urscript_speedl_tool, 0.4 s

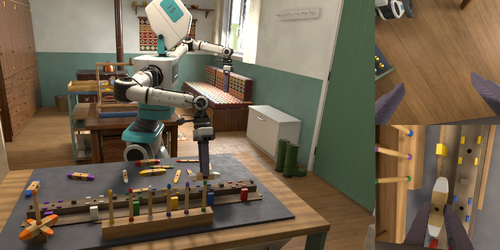R 81 494 953, 8 93 -36, -19 37 91, 27. L 282 371 2005, 0 100 0, 12 0 99, 128. Base. Camera 630, 1 31 95, 100 -3 0

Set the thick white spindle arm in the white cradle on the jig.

speedl(in_tool([0.001, 0.000, 0.000, 0.00, 0.00, 0.00]), a=5) # right
rq_move(255) # right
speedl(in_tool([0.000, 0.000, 0.000, 0.00, 0.00, 0.00]), a=5) # left
rq_move(0) # left
set_base([0.000, 0.000, -0.581])
